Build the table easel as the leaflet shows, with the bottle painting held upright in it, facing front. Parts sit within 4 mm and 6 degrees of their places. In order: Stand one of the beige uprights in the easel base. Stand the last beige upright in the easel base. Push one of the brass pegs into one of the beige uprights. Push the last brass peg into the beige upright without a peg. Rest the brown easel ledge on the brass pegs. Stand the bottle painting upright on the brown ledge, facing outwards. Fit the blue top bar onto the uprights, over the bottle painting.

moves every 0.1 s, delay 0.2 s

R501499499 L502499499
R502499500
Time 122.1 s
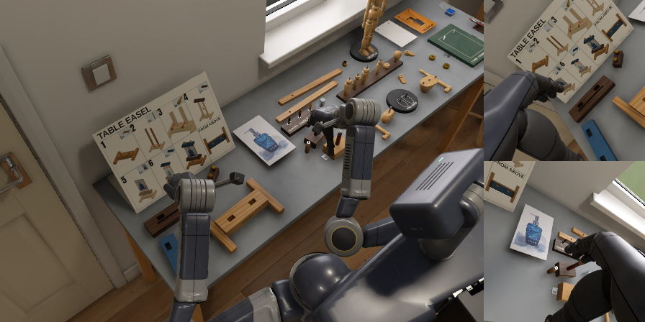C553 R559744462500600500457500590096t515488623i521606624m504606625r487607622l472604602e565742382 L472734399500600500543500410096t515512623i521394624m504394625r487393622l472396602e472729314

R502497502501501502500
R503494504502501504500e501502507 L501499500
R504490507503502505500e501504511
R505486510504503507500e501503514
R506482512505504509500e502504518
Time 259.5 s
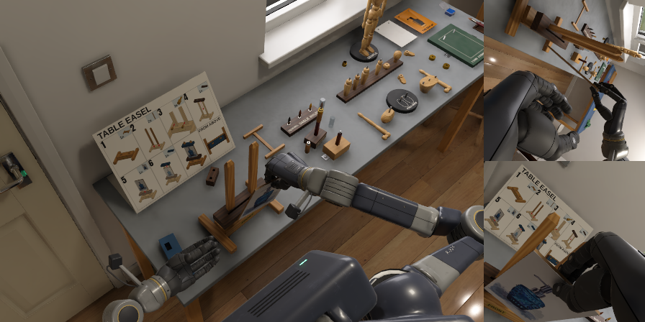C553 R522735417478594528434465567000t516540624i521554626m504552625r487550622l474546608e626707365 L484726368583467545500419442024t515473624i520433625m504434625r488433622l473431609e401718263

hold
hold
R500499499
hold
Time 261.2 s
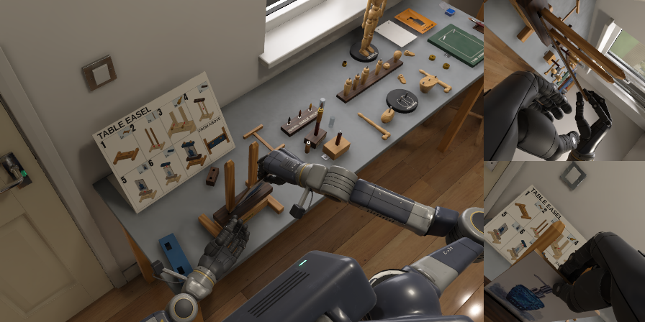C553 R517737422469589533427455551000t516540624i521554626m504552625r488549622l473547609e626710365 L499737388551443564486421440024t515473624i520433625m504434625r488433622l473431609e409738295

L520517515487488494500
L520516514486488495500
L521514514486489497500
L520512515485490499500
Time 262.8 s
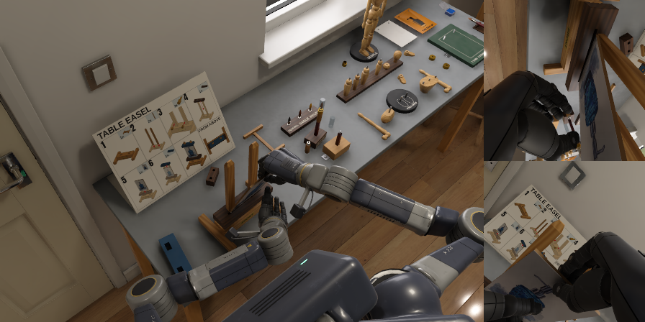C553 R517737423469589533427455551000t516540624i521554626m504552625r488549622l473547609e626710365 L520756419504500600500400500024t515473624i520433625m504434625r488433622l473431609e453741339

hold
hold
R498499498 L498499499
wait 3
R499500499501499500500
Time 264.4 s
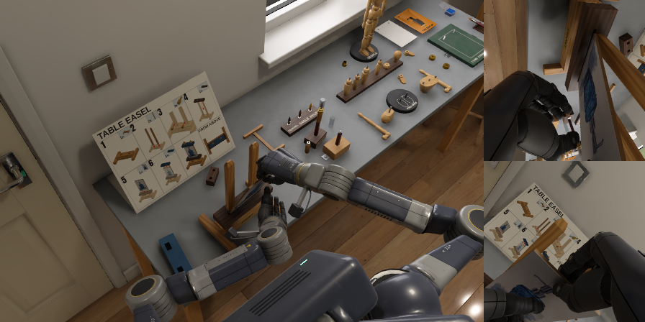C553 R517739423470590532425457551000t516539624i521554626m504552625r488549622l473547609e625709367 L519756419504500600500400500024t515473624i520433625m504434625r488433622l473431609e453741339

Rm500494497
hold
hold
hold
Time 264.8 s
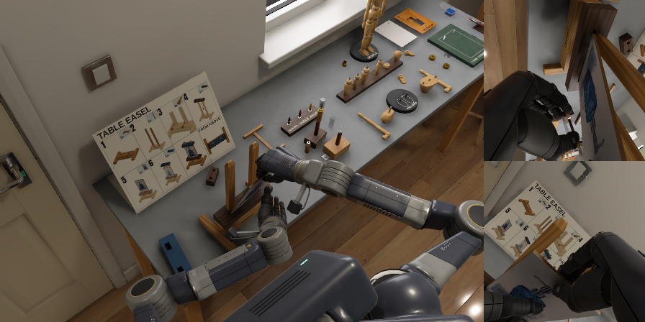C553 R516739424472591530425459552000t515539624i521553626m504552625r488549622l473547609e624707368 L519756419504500600500400500024t515473624i520433625m504434625r488433622l473431609e453741339

hold
R499498499
R499496498
R500495497
R501495495501501502500e503498497
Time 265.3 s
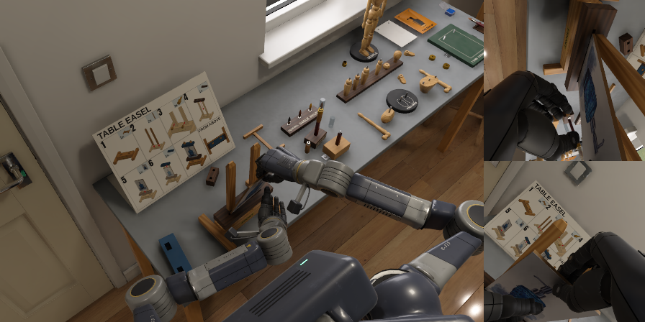C553 R516738424471591530425459552000t515539624i521553626m504552625r488549622l473547609e624707368 L519756419504500600500400500024t515473624i520433625m504434625r488433622l473431609e453741339

R501496495e504502496
R501498495501501502500e503505496
Re501505498
L499500499
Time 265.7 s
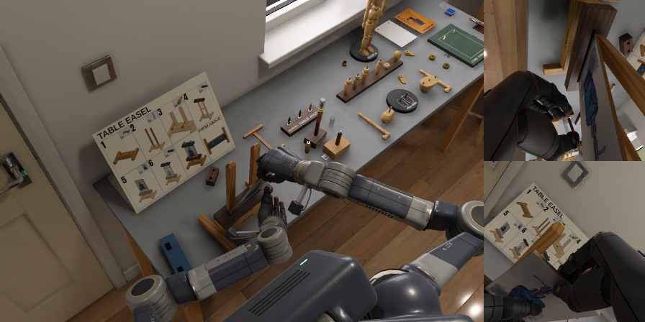C553 R517737423470590531426458552000t515539624i521553626m504552625r488549622l473547609e625707367 L519756419504500600500400500024t515473624i520433625m504434625r488433622l473431609e453741339

hold
hold
hold
R503503496503500502500
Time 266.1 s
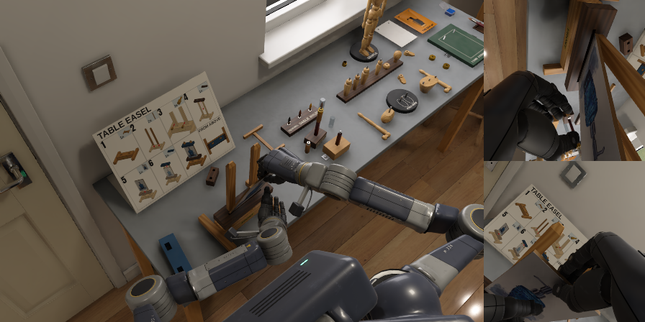C553 R517737422469590531427457553000t515539624i521553626m504552625r488549622l473547609e626708366 L519756419504500600500400500024t515473624i520433625m504434625r488433622l473431609e452741339

R506506494504500503500
R504505495503500502500
R500503498
R498501500500500499500
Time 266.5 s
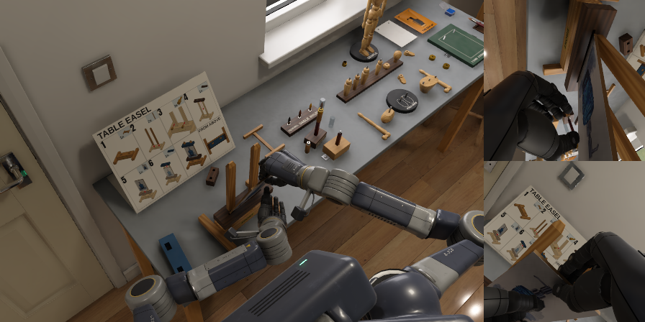C553 R518738422467588534428453551000t515539624i521553626m504552625r488549622l473547609e627712363 L519756419504500600500400500024t515473624i520433625m504434625r488433622l473431609e452741339

R497499500499500499500
R498498500498500499500
R499499500498500498500
R499498500499500498500
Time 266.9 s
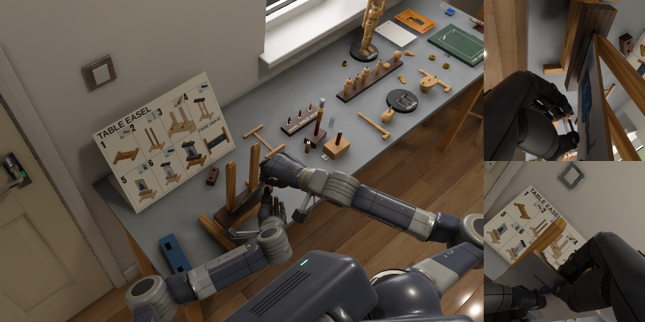C553 R518739422467588534428453551000t515539624i521553626m504552625r488549622l473547609e627712363 L519756419504500600500400500024t515473624i520433625m504434625r488433622l473431609e452741339

R498498500499500499500
R499499500499500499500
hold
R499499498
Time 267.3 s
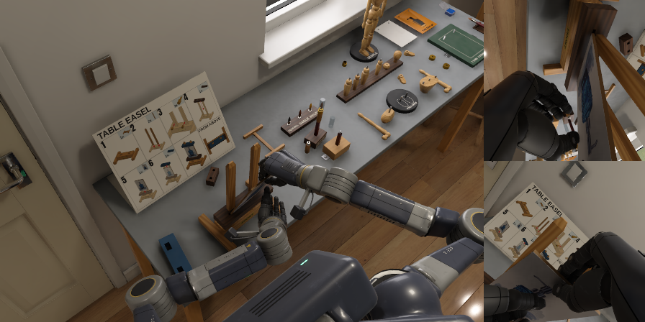C553 R518739422469590532427456552000t515539624i521553626m504552625r488549622l473547609e626710365 L519756419504500600500400500024t515473624i520433625m504434625r488433622l473431609e452741339

hold
hold
hold
R497498501499501499500
R494497503497501497500
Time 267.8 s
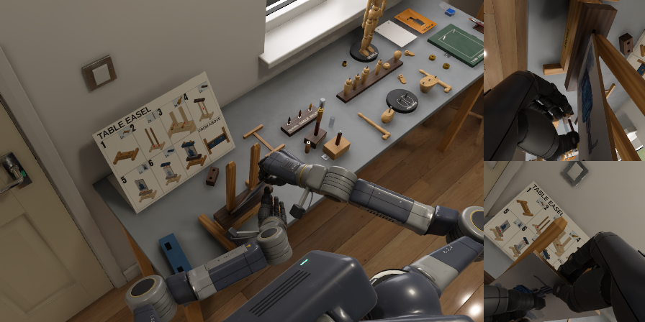C553 R518739423470590532426457552000t515539624i521553626m504552625r488549622l473547609e626709365 L519756419504500600500400500024t515473624i520433625m504434625r488433622l473431609e452741339

R493497503497501496500
R493498502498501497500
R494499500499501497500
R495499499501501497500t501538479m500495498
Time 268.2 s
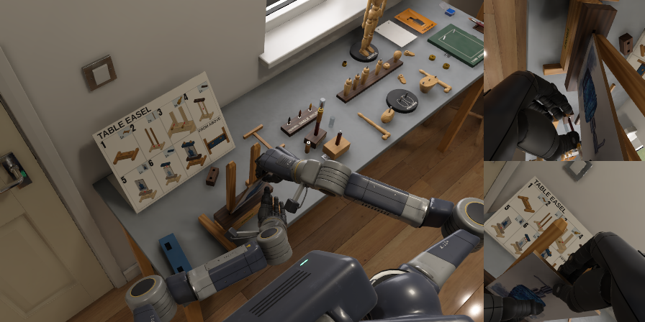C553 R516739424474592529426462555000t515539624i521553626m504552625r488549622l473547609e623706369 L519756419504500600500400500024t515473624i520433625m504434625r488433622l473431609e452741339

R494499498501500497500
R493500497501500497500
R492501497501501497500
R492501496501502497500
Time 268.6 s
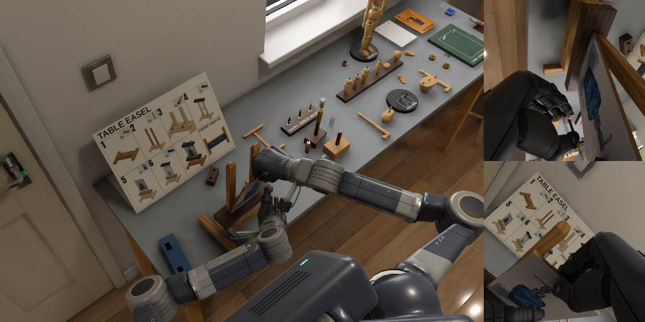C553 R513739424478593529424465555000t515539624i521553626m504552625r488549622l473547609e620705372 L519756419504500600500400500024t515473624i520433625m504434625r488433622l473431609e452741339

R495500497
R498499498500500499500
hold
hold
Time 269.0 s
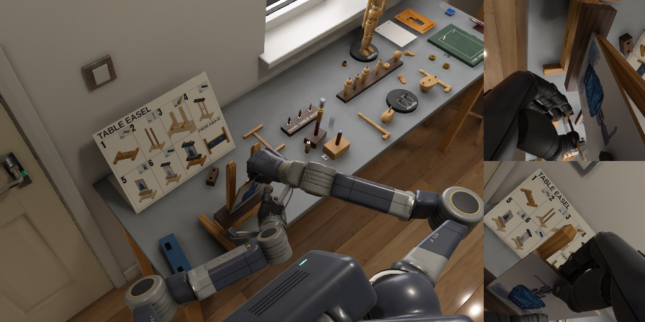C553 R511739424482594530424467556000t515539624i521553626m504552625r488549622l473547609e617705375 L519756419504500600500400500024t515473624i520433625m504434625r488433622l473431609e452741339

hold
L497500500
L494501501
L489503503
L487504505
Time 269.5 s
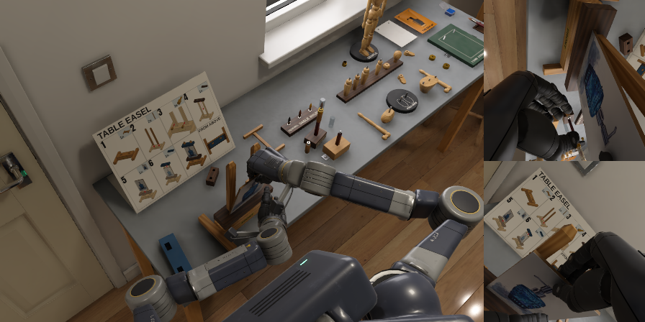C553 R511739424482594530424468556000t515539624i521553626m504552625r488549622l473547609e617704375 L519756420504500600500400500024t515473624i520433625m504434625r488433622l473431609e452741339

L487504506
L489502505
L493500503
Rt499530486i498475488m501496498r501495497 L497499501
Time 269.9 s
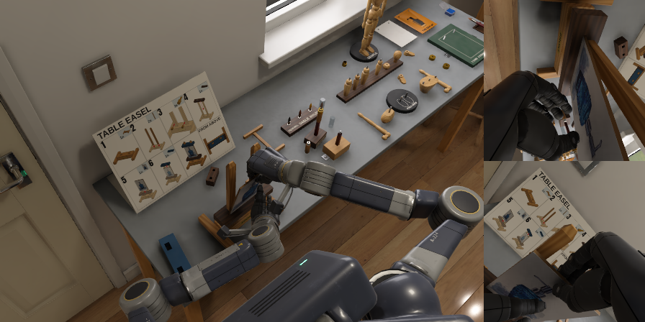C553 R511739424482594530424468556000t515539624i521553626m504552625r488549622l473547609e617704375 L514758422504500600500400500024t515473624i520433625m504434625r488433622l473431609e449742337

Rt499511497i499491497m500499500r500498499 L498499500
Rt500499500i500501500m500501500r500501500l500501500
Rt500498500i500502500m500502500r500502500l500502500
Rt500497499i500503499m500503499r500503500l500504500 Lt501500500
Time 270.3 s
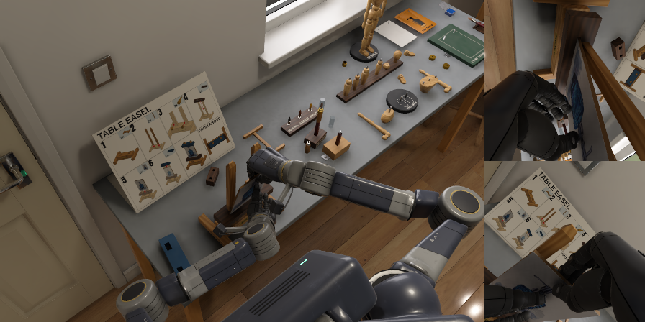C553 R511739424482594530424467556000t515538625i521554627m504552625r488550622l473547609e617704375 L512758423504500600500400500024t514473624i520433625m504434625r488433622l473431609e448742337

Rt500497500i500503500m500504500r500504500l499505500
Rt500493500i500510499m500508500r500508499l499514501 Lt502500500
Rt500496500i500508499r500509500l499511500
Ri500504499m500505500r500508500l500508500 Lt501500500
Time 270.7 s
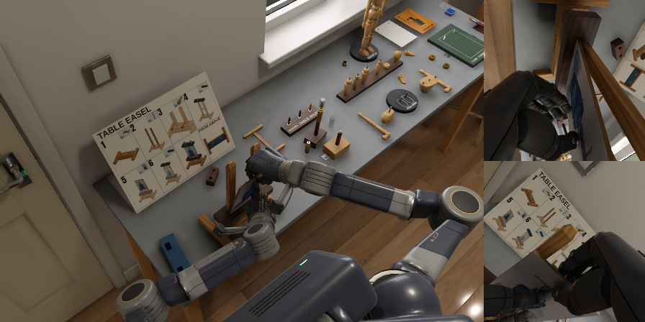C553 R511739424482594530424468556005t515536624i521557626m504555625r488552622l473550609e617704375 L512758423504500600500400500024t514473624i520433625m504434625r488433622l473431609e448742337

Rl501505500 Lt499500500
Ri500498500
Ri500499500l500502500
hold
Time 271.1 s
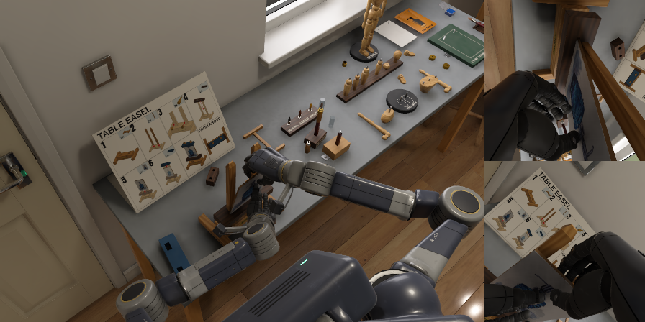C553 R511739423482594530424468556017t515531624i521564625m504563625r488563621l472564609e617704375 L512758423504500600500400500024t515473624i520433625m504434625r488433622l473431609e448742337

R500496497e501496500
R501492496e503493499
R504486493e505489497
R507482490e507487495
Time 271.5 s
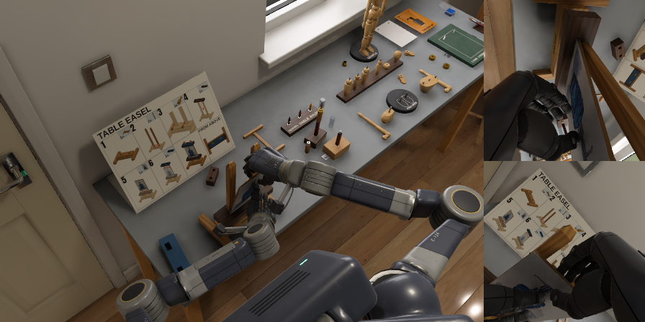C553 R512738423482594530424468556017t515531624i521563625m504563625r488563621l472565609e617704375 L512758423504500600500400500024t515473624i520433625m504434625r488433622l473431609e448742337

R510482486e509488492 L499498499
R513484483 L499496500
R516485481 L498494501
R516488481 L498492502
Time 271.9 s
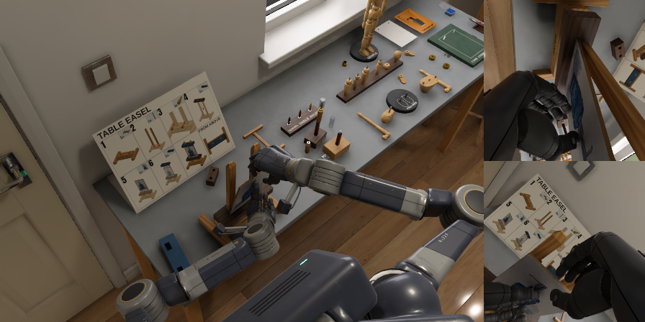C553 R515731419482594530424467556017t515531624i521563625m504563625r488563621l472566609e621699372 L512758424504500600500400500024t515473624i520433625m504434625r488433622l473431609e448742337

R512491485 L497491502
R507494490 L497491502
R503497495 L496491503
L497491503
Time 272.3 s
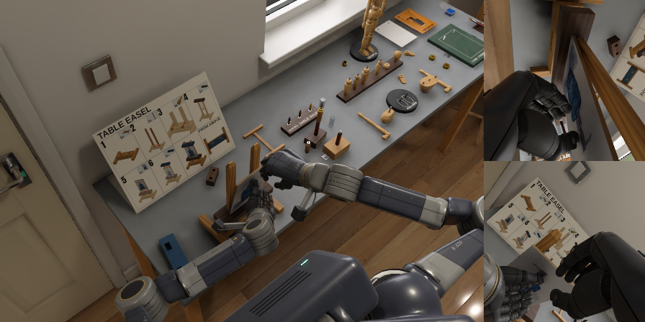C553 R522727412482594531424467556017t515531624i521563625m504563625r488563621l472566609e627696366 L511755425504500600500400500024t515473624i520433625m504434625r488433622l473431609e448740338

L497491503
L497491502
L497492502
L497493502
